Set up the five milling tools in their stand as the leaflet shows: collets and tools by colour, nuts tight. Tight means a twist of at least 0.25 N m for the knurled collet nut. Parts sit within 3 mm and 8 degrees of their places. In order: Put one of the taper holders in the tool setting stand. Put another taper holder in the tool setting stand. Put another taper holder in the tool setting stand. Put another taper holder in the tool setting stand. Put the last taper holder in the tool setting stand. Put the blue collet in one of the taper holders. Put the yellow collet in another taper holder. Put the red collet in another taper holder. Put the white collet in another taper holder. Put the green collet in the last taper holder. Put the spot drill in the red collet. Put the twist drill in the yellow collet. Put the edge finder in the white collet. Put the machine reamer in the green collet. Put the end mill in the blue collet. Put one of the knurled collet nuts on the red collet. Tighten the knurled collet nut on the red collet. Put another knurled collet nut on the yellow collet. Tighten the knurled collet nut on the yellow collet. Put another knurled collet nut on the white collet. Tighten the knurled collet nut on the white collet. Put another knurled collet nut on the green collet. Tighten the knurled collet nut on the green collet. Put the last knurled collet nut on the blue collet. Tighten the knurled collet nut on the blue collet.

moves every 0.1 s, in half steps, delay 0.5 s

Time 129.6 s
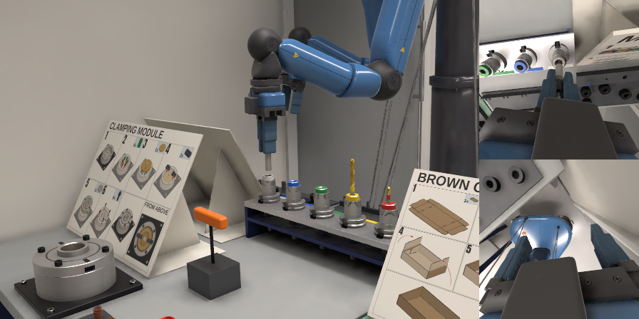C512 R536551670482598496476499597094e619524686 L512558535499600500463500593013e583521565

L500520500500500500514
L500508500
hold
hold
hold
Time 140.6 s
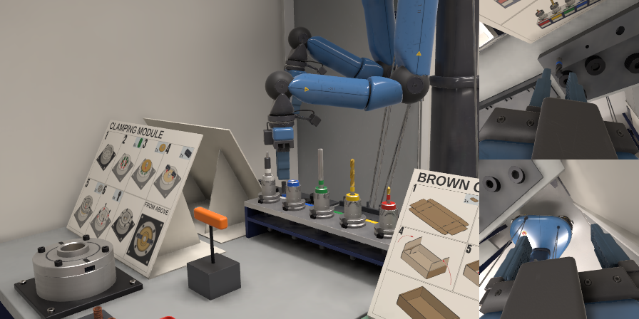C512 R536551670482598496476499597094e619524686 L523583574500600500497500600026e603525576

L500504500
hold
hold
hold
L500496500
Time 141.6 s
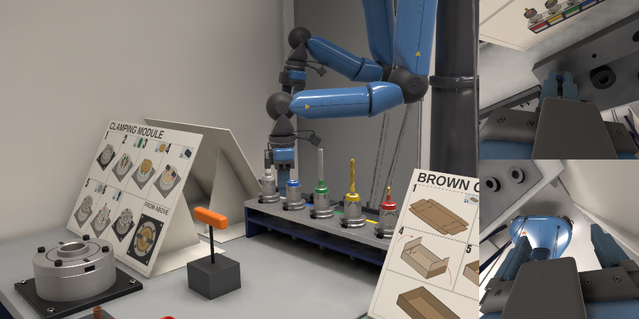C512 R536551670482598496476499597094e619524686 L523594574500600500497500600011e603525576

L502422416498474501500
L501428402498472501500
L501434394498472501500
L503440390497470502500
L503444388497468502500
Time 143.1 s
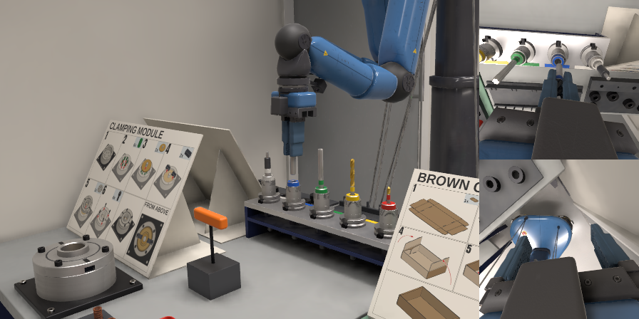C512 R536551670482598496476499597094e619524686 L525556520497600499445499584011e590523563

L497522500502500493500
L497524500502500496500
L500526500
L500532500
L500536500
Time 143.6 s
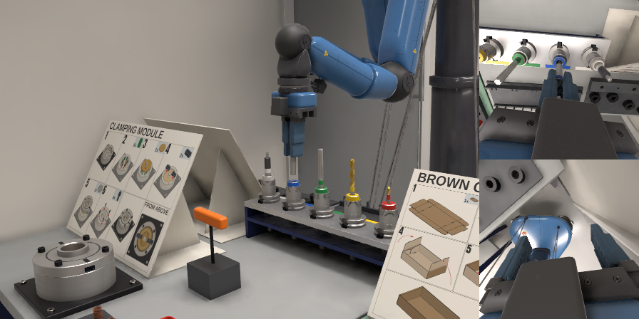C512 R536551670482598496476499597094e619524686 L525557520498600499445500584011e589523563

L500530500
L500520500500500500514
hold
L501502502
hold
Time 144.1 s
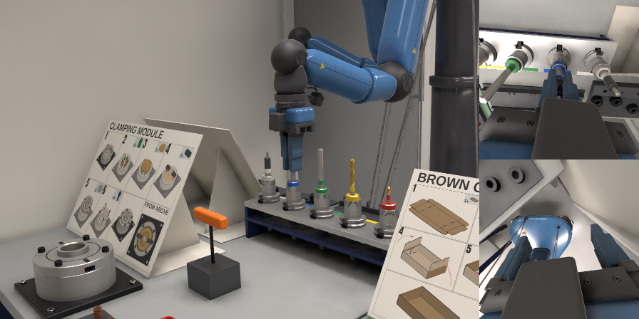C512 R536551670482598496476499597094e619524686 L525566520500600500445500584011e590523564

L500500500
hold
hold
L517492510
L534488525500500500527
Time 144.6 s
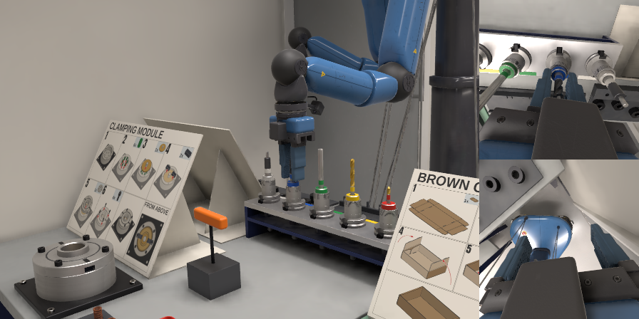C512 R536551670482598496476499597094e619524686 L525568520500600500445500584025e590523564

L541490542500496500500
L541498562500492500500
L535516586499490498500
L524532605499488498500
L511542612
L504548612500496500500
L500552613
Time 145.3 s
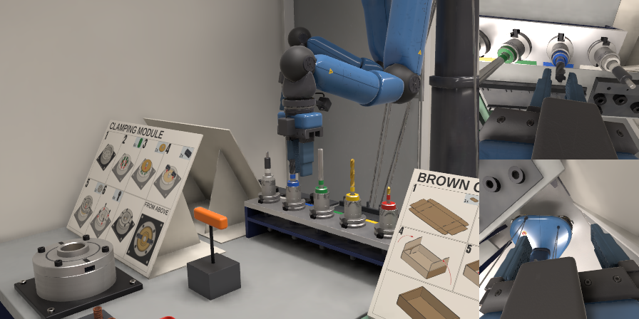C512 R536551670482598496476499597094e619524686 L532567527500600500443500582025e599525571

L499552611503498500500
L498548604504498502500
L499542591
L499532568
L498520544
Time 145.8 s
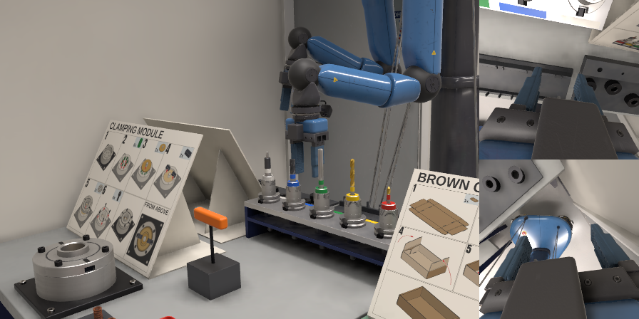C512 R536551671482598496476499597094e619524686 L536577556501600498437502578052e614525577

L497508522
L498502507
hold
hold
L500514500
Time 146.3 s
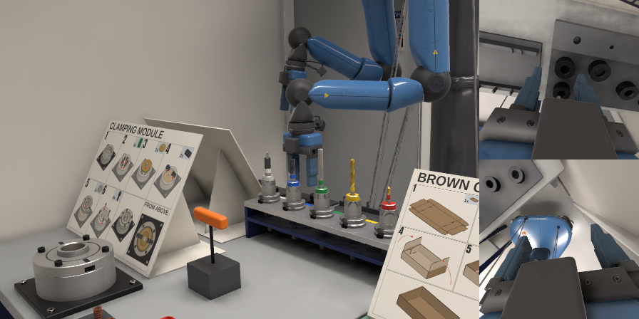C512 R536551671482598496476499597094e619524686 L537588580500600499437501577052e616525575

L500530500
L500542500
L502548499
L502540499
L500528500501500502460
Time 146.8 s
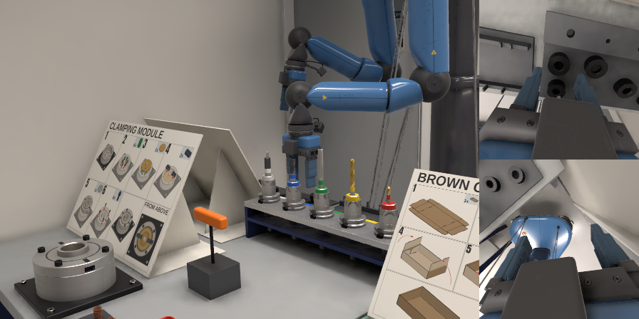C512 R536551670482598496476499597094e619524686 L536589582500600500437500577052e615525575

L501514502501500502460
L501502502500500500460
hold
L500500500500500500460
L500500500500500500490
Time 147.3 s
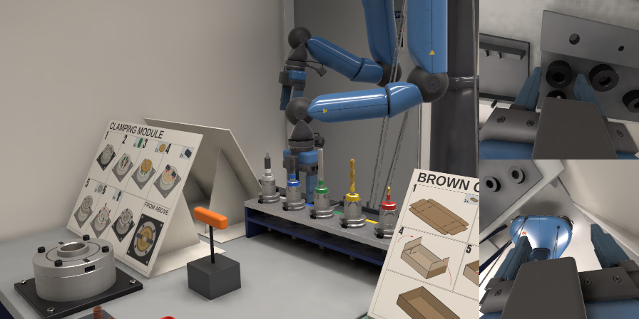C512 R536551670482598496476499597094e619524686 L536601581500600500437500577052e614525575

L499496498500500500490
L499480498500498500490
L502464493500492500500
L514454469500470497500
L526450441501444494500
L534444419499420496500
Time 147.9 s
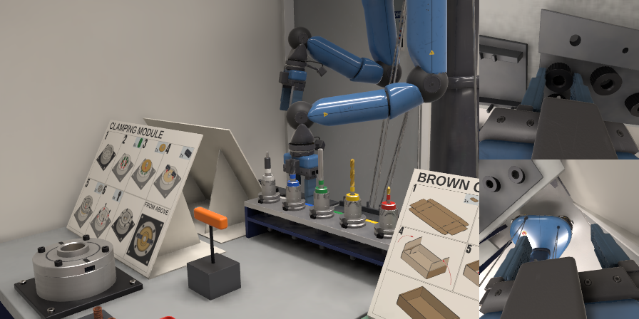C512 R536551670482598496476499597094e619524686 L536601581500600500437500577040e614525575

L538440404498404494500
L536442395496398495500
L531448389493396498500
L523454385492400499500
L518460381490404500500
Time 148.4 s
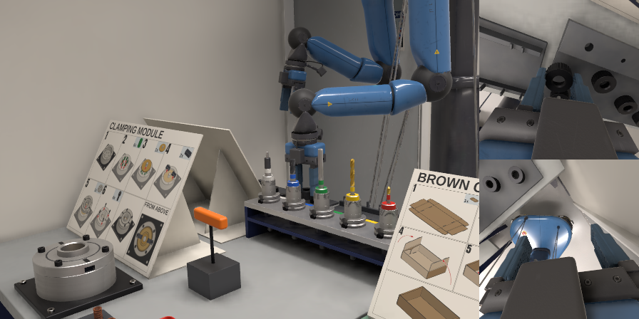C512 R536551671482598496476499597094e619524686 L540590572502600501416501554040e619525577

L519462378488406501500
L521462379491408502500
L528460381492410503500
L532458383494408502500
L535456386495406504500
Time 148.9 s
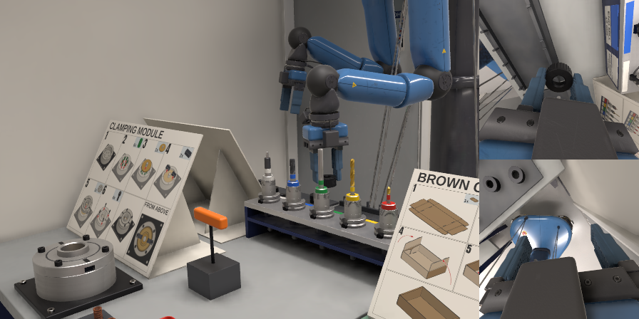C512 R536551671482598496476499597094e619524686 L548576542503600500408502462040e615525580

L533454385496404505500
L528456384496402505500
L522462383498400504500
L517476392501404504500
L511492412504412505500
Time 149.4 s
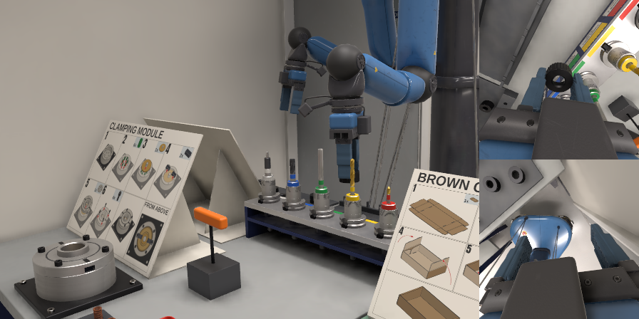C512 R536551670482598496476499597094e619524686 L556565510502600496472497404040e603525570

L507502440504434502500
L505508466503458500500
L502506486502478499500
hold
hold
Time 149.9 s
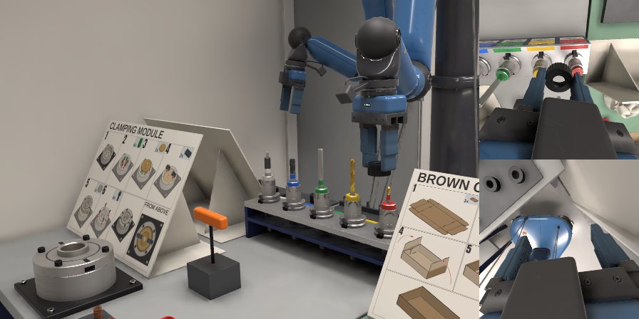C512 R536551670482598496476499597094e619524686 L563556478500600498566499425040e595520548

hold
L499518498
L499536498
L500546500
L498546501498500501500
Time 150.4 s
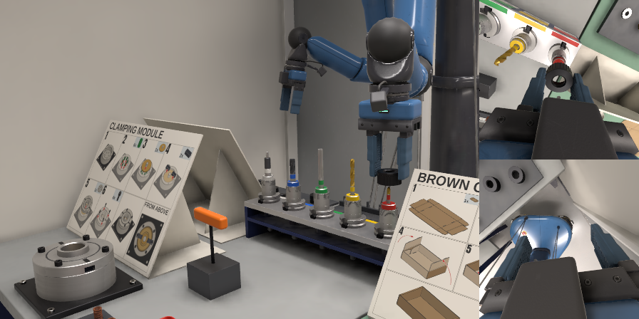C512 R536551670482598496476499597094e619524686 L563557473501600500580500440040e594519544

L498536501
L500524500498508501500
L500512500500550500500
L500504500500594500500
L500504500500612500500
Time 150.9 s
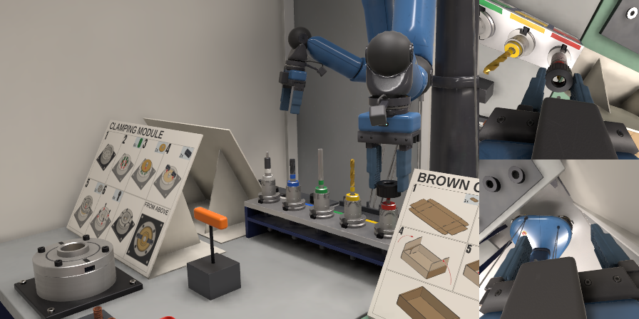C512 R536551670482598496476499597094e619524686 L563567473500600500580500440040e594519545

L500502500502614499500
L500502500502616499500
L500502500500618500500
L500502500500616500500
L500502500500616500500
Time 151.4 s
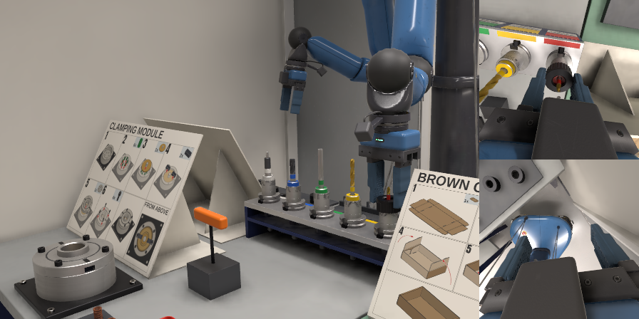C512 R536551671482598496476499597094e619524686 L563570473499600499543500410040e595519546

L500502500499616498500
L500502500499616498500
L500502500500616500500
L500502500500616500500
L500502500500616500500
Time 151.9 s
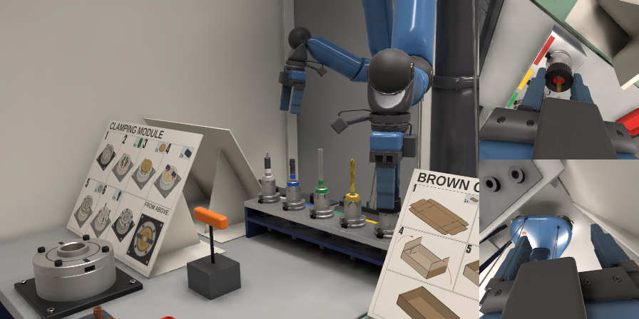C512 R536551671482598496476499597094e619524686 L563570473499600500438500421040e595519546

L499502498500616500500
L499500498500616500500
L499500498500616500500
L499500498500616500500
L499500498500616500500
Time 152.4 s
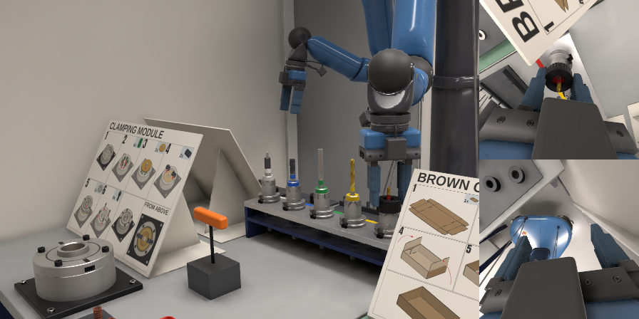C512 R536551671482598496476499597094e619524686 L563570473500600500402500521040e595519546

L499500498498616501500
L499500498498614501500
L499500498500614500500
L497500500500616500500
L497500500500616500500
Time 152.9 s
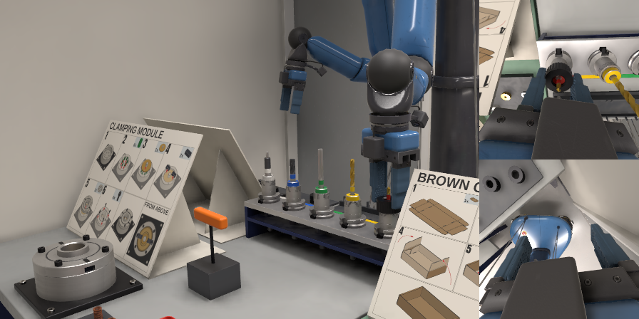C512 R536551670482598496476499597094e619524686 L563570473501600500476500597040e595519546

L497500500501614502500
L498500501501616502500
L498500501500608500510
L498500501500566500509
hold
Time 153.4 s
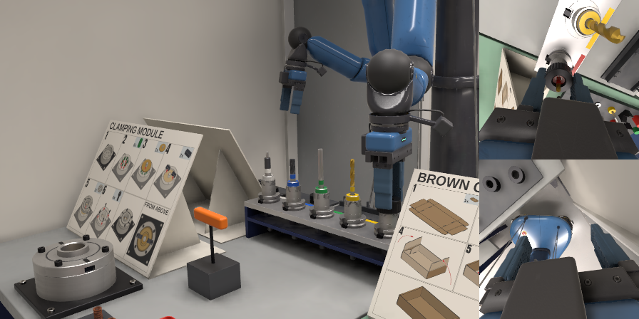C512 R536551670482598496476499597094e619524686 L563570473501600500583500556040e595519546

hold
L500498500501492502500
L502498499501450502500
L502500499500406500500
L501500502500388500500
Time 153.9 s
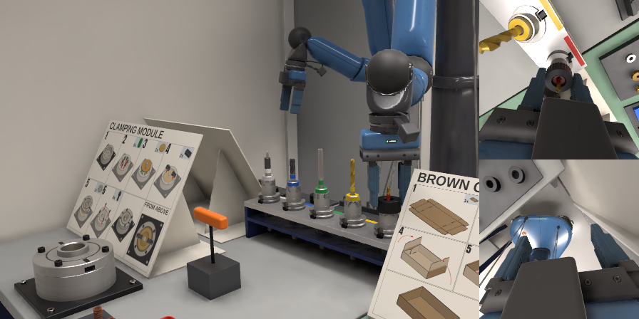C512 R536551670482598496476499597094e619524686 L563570473500600499599500486048e595519546

L500500503500386500500
L500500500500386500500
L500500500500386500500
L500498500500384500500
L500498500500384500500
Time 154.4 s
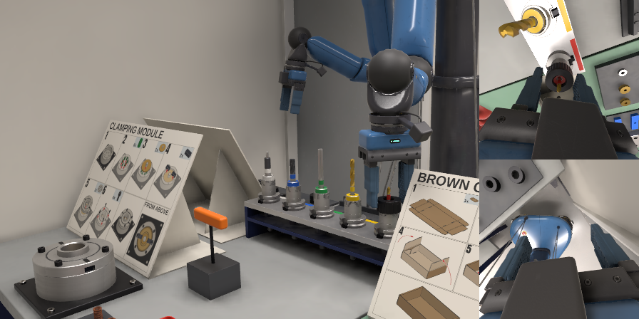C512 R536551670482598496476499597094e619524686 L563570473500600500594500534049e595519546

L500500500500386500500
L500500500500386500500
L500498500500384500500
L500498500501384502500
L500500500501386502500
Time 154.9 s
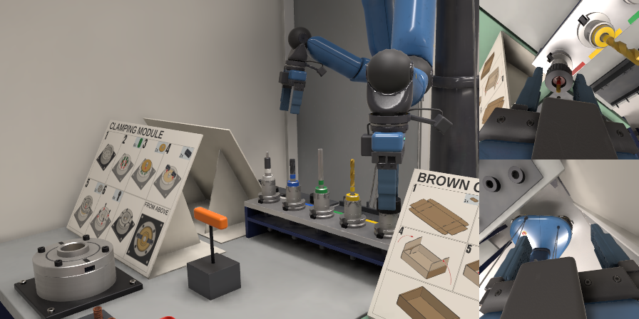C512 R536551670482598496476499597094e619524686 L563570473500600500512500599049e595520546

L501500502500386500500
L500498500500386500500
L500498500500386500500
L500500500500386500500
L500500500500384500500
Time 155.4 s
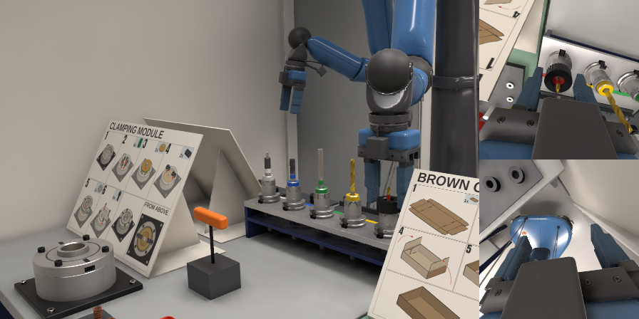C512 R536551670482598496476499597094e619524686 L563570473500600500411500545049e595519546

L500500500500384500500
L500498500500384500500
L500498500500386500500
L500498500498394501460
L500500500498434501460
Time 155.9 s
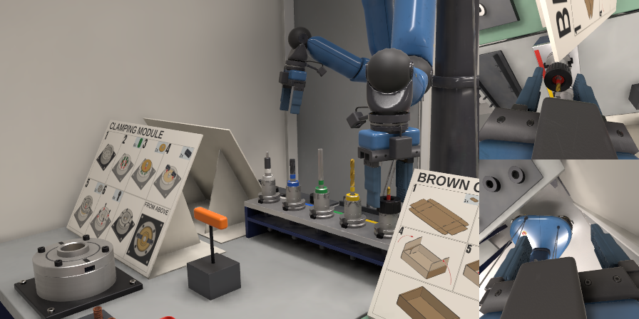C512 R536551670482598496476499597094e619524686 L563570473500600500413500450049e595519546

L500500500500478500460
L501500502500498500460
L500500500500500500490
L500500500500500500490
L500500500500500500490
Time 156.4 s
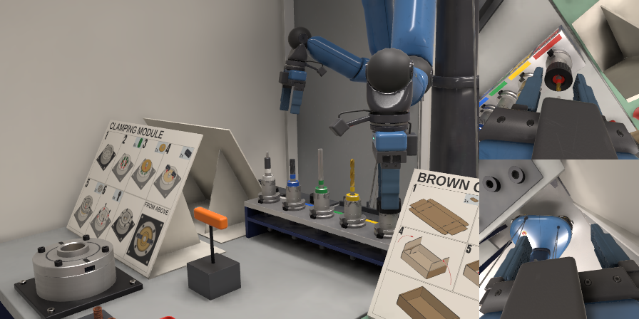C512 R536551670482598496476499597094e619524686 L563570473500600500499500400049e595520546

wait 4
L500500500500550500500
L500500500500600500500
L502500499500614500500
L502500499500614500500
L500500500500614500500
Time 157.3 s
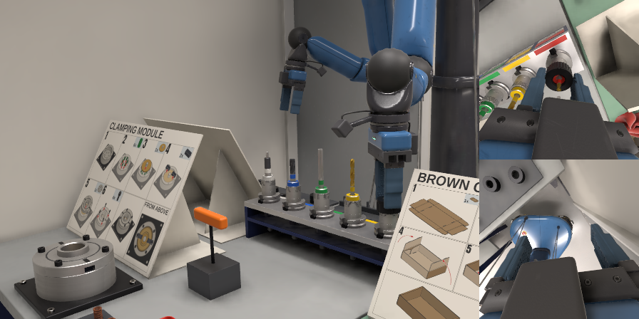C512 R536551670482598496476499597094e619524686 L563570473500600500503500400041e595520546

L499500498500614500500
L499500498500616500500
L499500498500616500500
L499500498500616500500
L499500498500614500500
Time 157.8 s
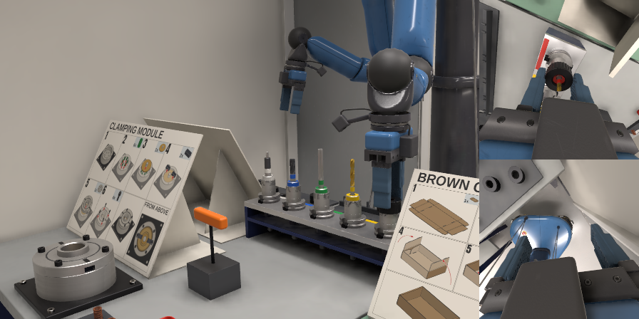C512 R536551671482598496476499597094e619524686 L563570473500600500422500438041e595520546

L499500498500614500500
L499500498500614500500
L497500500498616501500
L497500500498616501500
L497500500500616500500
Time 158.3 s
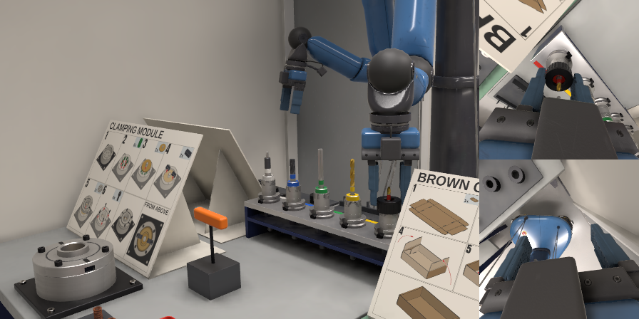C512 R536551670482598496476499597094e619524686 L563570473500600501410500543041e595519546

L497500500500616500500
L497500500500614500500
L497500500498614501500
L497500500498616501500
L497500500500616500500
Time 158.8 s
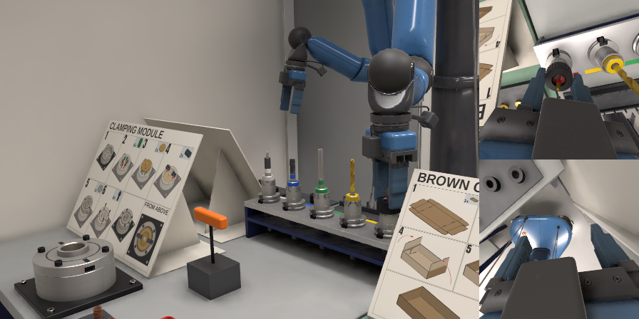C512 R536551670482598496476499597094e619524686 L563570473500600500509500600041e595519546

L498500501500616500500
L498500501501608502510
L498500501501566502508
hold
hold
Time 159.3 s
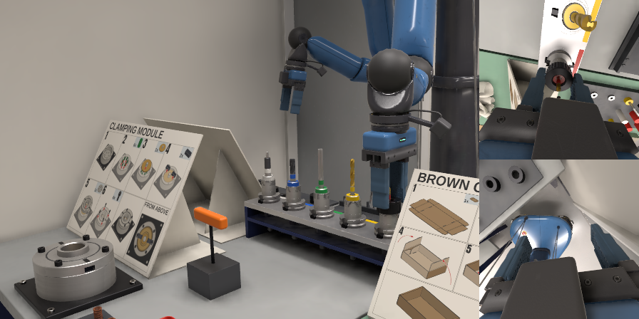C512 R536551670482598496476499597094e619524686 L563570473501600500588500547041e594519546

L498500501498500501500
hold
hold
hold
L500500500500492500500
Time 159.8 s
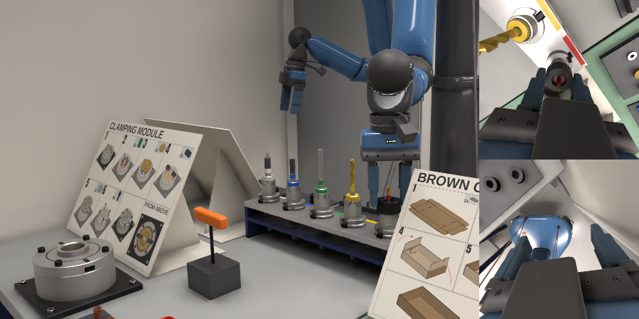C512 R536551670482598496476499597094e619524686 L563570473500600500599500486041e594519546

L500500500500450500500
L500498500500406500500
L503498500500390500500
L500498500500386500500
L500500500500384500500
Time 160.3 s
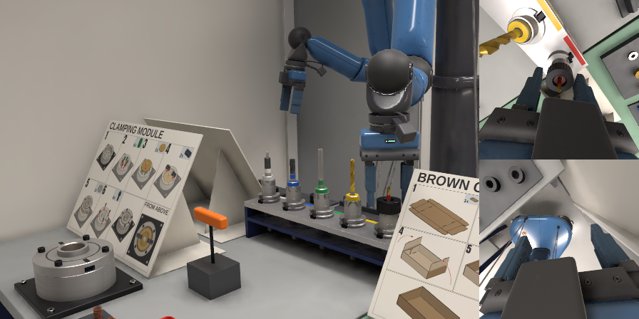C512 R536551671482598496476499597094e619524686 L563570473500600499599500487049e595520546

L500500500500386500500
L500500500500386500500
L500498500500384500500
L500498500500384500500
L500498500500386500500
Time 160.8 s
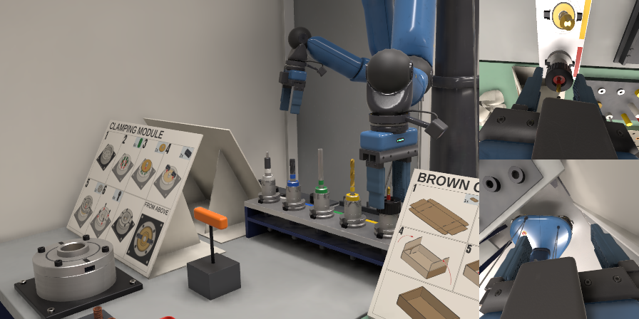C512 R536551670482598496476499597094e619524686 L563570473500600500571500571049e595519546

L500500500500386500500
L500500500500384500500
L500500500500386500500
L500498500500386500500
L500498500500384500500
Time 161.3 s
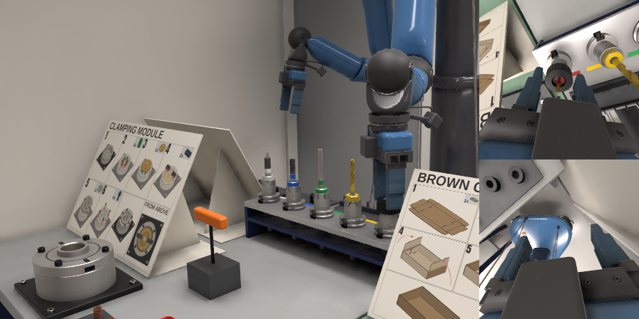C512 R536551670482598496476499597094e619524686 L563570473500600500458500591049e594519546

L500498500498386501500
L500500500498386501500
L501500502500384500500
L501500502500384500500
L500500500500386500500
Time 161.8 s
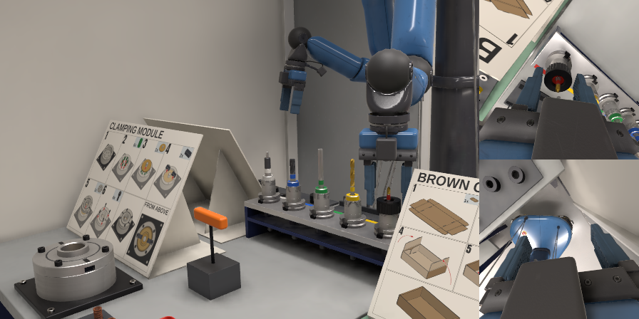C512 R536551670482598496476499597094e619524686 L563570473500600500401500514049e594519546

L500500500500386500500
L500498500500392500460
L500498500500434500460
L500500500500478500460
hold
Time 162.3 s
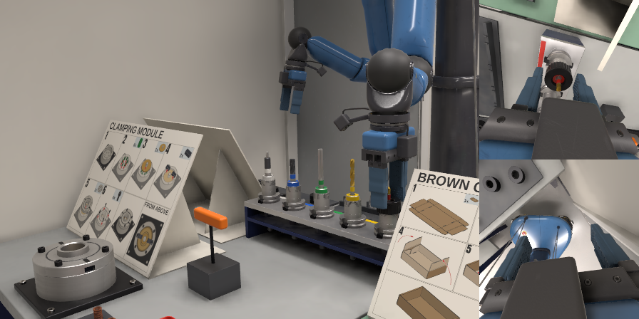C512 R536551670482598496476499597094e619524686 L563570473500600500443500418049e595519546

L500500500500500500460
L500500500500500500490
L500500500500508500490
L500500500500550500490
L500500500500594500500
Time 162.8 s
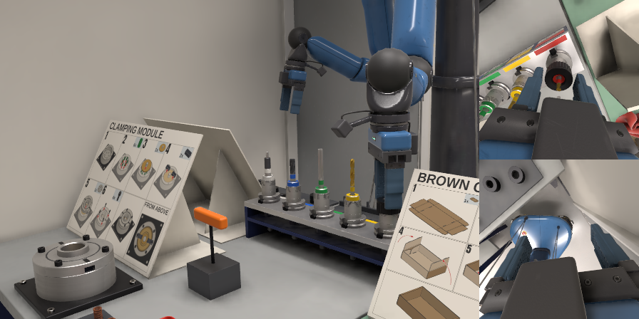C512 R536551670482598496476499597094e619524686 L563570473500600500503500400041e595519546

L500500500500612500500
L502500499500614500500
L502500499500614500500
L500500497500614500500
L499500498500614500500
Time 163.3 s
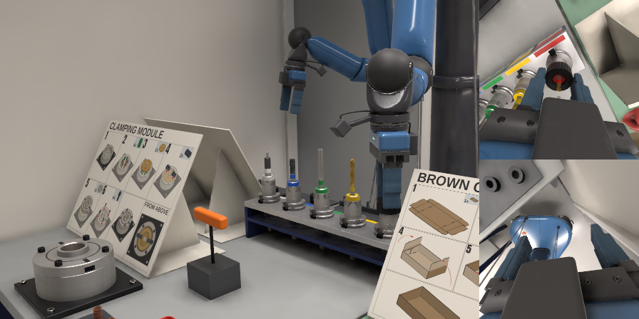C512 R536551670482598496476499597094e619524686 L563570473500600500466500406041e595519546

L499500498500614500500
L499500498500616500500
L499500498500616500500
L499500498500614500500
L499500498500614500500
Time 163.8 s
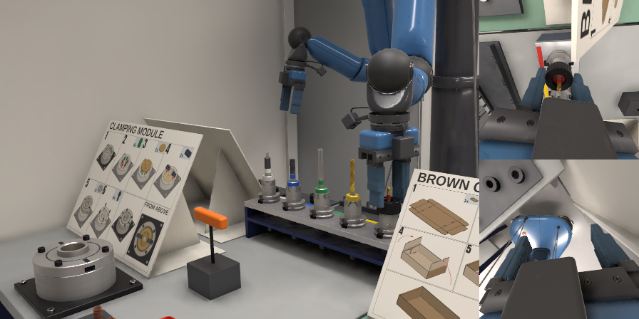C512 R536551671482598496476499597094e619524686 L563570473500600500403500478041e595519546

L499500498500616500500
L499500498500616500500
L497500500500614500500
L497500500500614500500
L497500500500616500500
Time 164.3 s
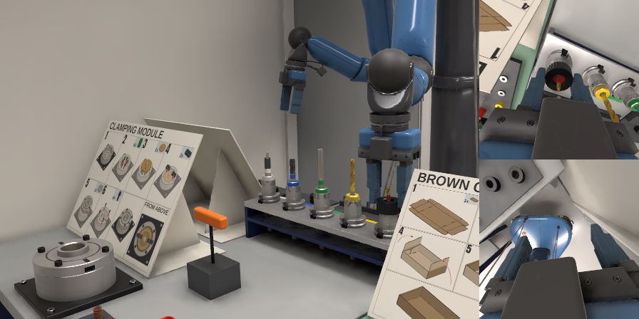C512 R536551670482598496476499597094e619524686 L563570473500600500436500577041e595519546

L497500500500616500500
L498500501500616500500
L498500501500616500500
L498500501501614502500
L498500501501606502500
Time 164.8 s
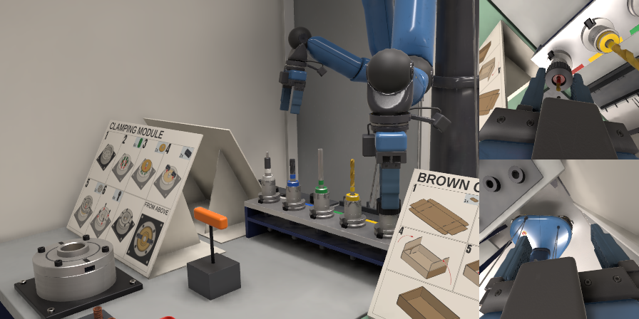C512 R536551670482598496476499597094e619524686 L563570473501600500541500591041e595519546

L498500501500566500500
hold
L498500501500504500500
hold
hold
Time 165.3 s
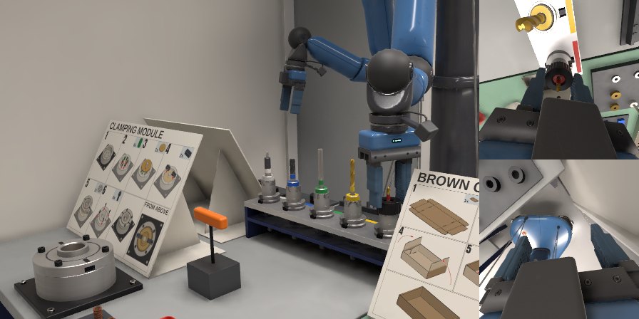C512 R536551670482598496476499597094e619524686 L563570473500600500600500505041e595519546

L500500500500498500510
L500500500500498500508
hold
hold
hold
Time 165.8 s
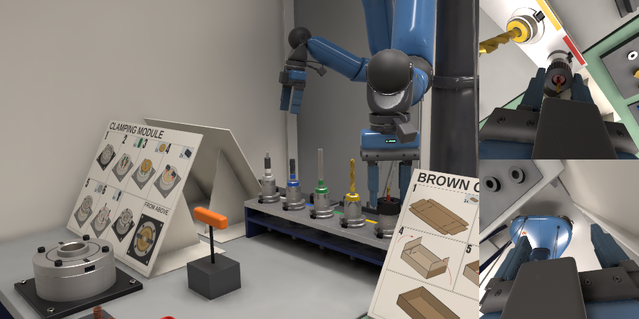C512 R536551670482598496476499597094e619524686 L563570473500600500599500486041e595519546

hold
L500498500500492500500
L500498500500452500500
L500500500500408500500
L501500502500388500500
L500498500500386500500
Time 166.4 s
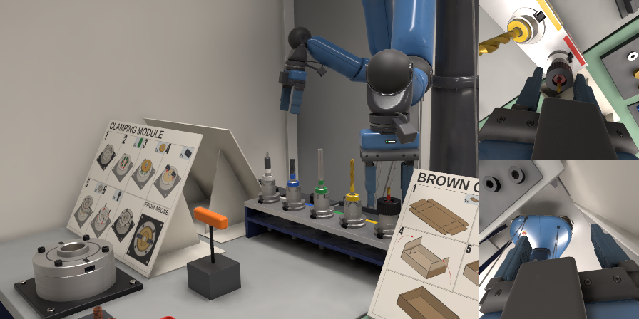C512 R536551670482598496476499597094e619524686 L563570473500600500599500486049e595519546

L500498500500386500500
L500500500500384500500
L500500500500384500500
L500500500500386500500
L500500500500386500500
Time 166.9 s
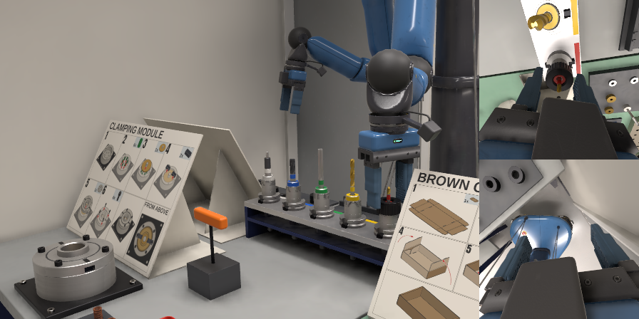C512 R536551670482598496476499597094e619524686 L563570473500600500585500553049e595519546

L501500502500384500500
L501498502500384500500
L500498500500386500500
L500500500500386500500
L500500500500386500500
